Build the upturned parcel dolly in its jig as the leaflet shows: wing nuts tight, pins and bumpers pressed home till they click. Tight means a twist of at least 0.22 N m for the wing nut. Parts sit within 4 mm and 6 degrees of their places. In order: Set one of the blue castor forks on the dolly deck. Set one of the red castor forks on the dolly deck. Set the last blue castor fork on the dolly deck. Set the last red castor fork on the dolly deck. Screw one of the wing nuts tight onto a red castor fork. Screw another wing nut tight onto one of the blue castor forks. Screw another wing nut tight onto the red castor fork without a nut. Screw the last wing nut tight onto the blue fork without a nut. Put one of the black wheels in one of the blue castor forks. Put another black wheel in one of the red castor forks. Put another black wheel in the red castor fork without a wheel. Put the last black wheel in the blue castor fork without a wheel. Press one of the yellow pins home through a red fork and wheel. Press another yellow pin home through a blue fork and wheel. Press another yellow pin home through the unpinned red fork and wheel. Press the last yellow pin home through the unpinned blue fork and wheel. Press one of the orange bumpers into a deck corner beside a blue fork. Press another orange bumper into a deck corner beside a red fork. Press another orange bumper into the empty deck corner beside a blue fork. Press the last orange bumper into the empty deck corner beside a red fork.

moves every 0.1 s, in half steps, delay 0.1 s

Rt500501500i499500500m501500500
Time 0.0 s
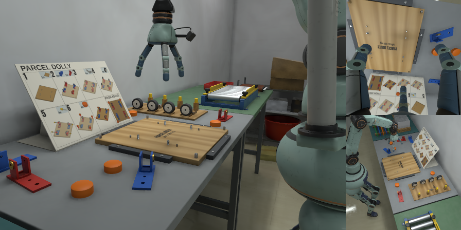C514 R492517453500600500425500434142t500418647i571541647m429541647e569415444

R499502498t500512500i490494500m510494500
R499504496500502500500
R498506494500504500500t500510499i491495499m509495499
R500506492t500507499i491495499m509495499
R500506492500502500500t500506500i490495500m510495500
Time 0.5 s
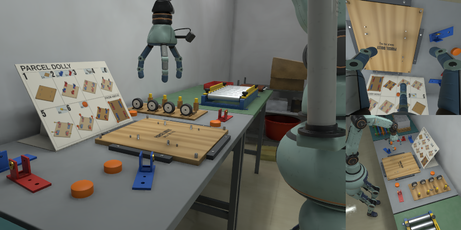C514 R492518452500600500423500436122t500431647i559534647m441534647e568415444

R500506494500504500500t500505500i490494500m510494500
R500508492500506500500t500506500i489494500m511494500
R498512486500506500500t500507500i490494500m510494500
R499516482500508500500t500508500i490494500m510494500
R499516482500508500500t500508500i490494500m510494500
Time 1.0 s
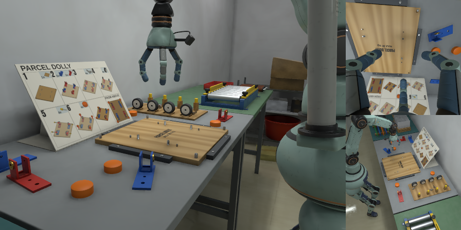C514 R492521449500600500421500439091t500441646i544526647m456526647e567416443

R499516482500508500500t500509500i490494500m510494500
R499518482500510500500t500509500i490494500m510494500
R498518480500510500500t500511500i490494500m510494500
R497520476500510500500t500512500i490494500m510494500
R497522476498512501500t500512500i489494500m511494500
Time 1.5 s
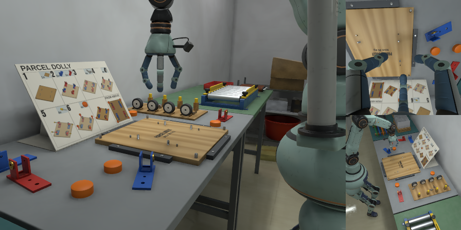C514 R491525444500600501416501447059t500456647i529517647m471517647e565417442

R497522476498512501500t500512500i495497500m505497500
R496522474500512500500t500512500i495497500m505497500
R496524474500512500500t500512500
R496524474500512500500t500509497i485491494m515491494
R498522473500512500500t500504500i499499500m501499500
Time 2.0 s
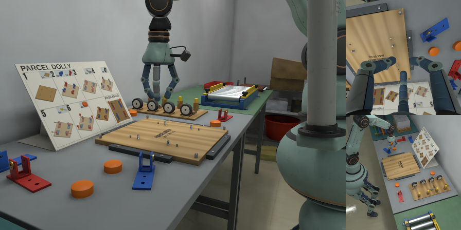C514 R490532437500600500410500457032t500475647i520512647m480512647e561418440

R499522475500512500500t500510496i488493494m512493494
R499524475500512500500t500499501i506504502m494504502
R498524473500512500500
R496522474498512501500
R496522474498512501500
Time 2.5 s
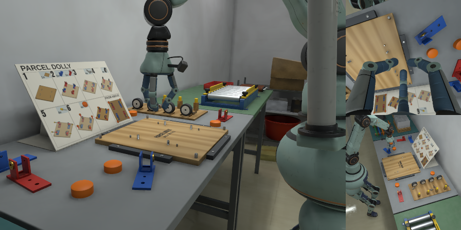C514 R490538430500600501406501467026t500478646i518510645m482510645e557421437

R498524473500514500500t500500501
R497522476500512500500
R496522474500512500500
R496522474500512500500
R496524474500512500500
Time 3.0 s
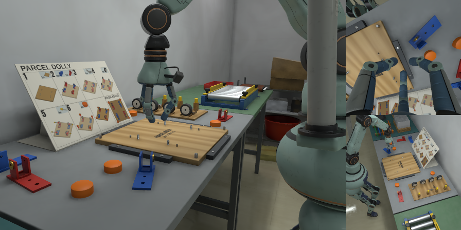C514 R489544423501600500402501479030t500477647i520512646m480512646e553423435

R497522476500512500500
R499522477500512500500
R499520477499510502500
R498518478498510501500
R498518480500510500500
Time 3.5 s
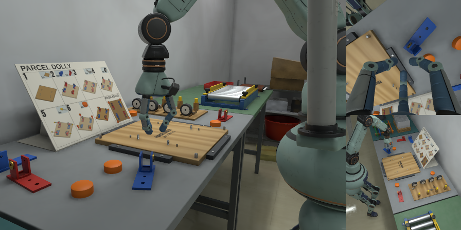C514 R488550416500600500401500489030t500477647i520512646m480512646e549426431

R499518482500508500500
R499516482500508500500
R499514482500508500500
R498512486500508500500
R499510490
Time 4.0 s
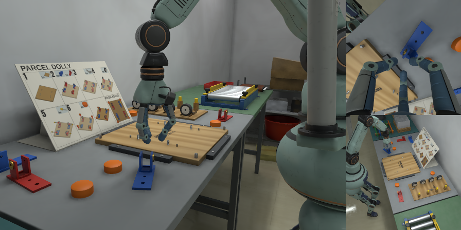C514 R488555411500600500400500498030t500477647i520512646m480512646e546429429

R498508494500504500500
R498506494
R500506492498502501500
R500506492498504501500
hold
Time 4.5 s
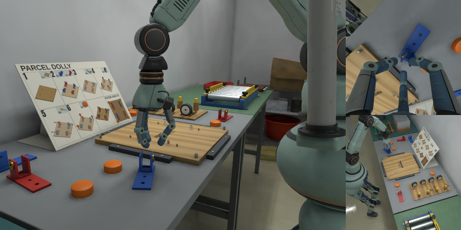C514 R488557409500600500400500501030t500477647i520512646m480512646e544430427

hold
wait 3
R499508498
R499516498
R499528498500498500500
R499536498t500506500i497498501m503498501
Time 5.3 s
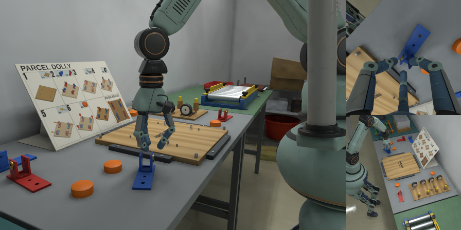C514 R487559409500600499400500502030t500477647i520512646m480512646e543432427

R499536498
R500532500t500506500i496498500m504498500
R500522500t500506500i495497500m505497500
R500512500t500505500i495497500m505497500
Rt500506500i495497500m505497500
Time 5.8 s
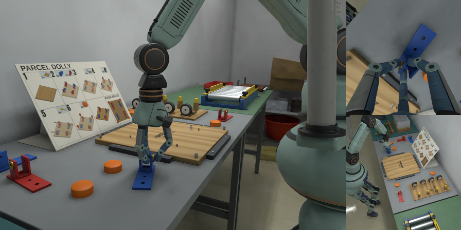C514 R487567408500600499400500501017t500486647i515509647m485509647e538436426

Rt500501500i495497500m505497500
Ri495496499m501499499
Rt500509495i490493494m510493494
Rt500525485i474484479m527483479
Rt500536473i464477461m537477462
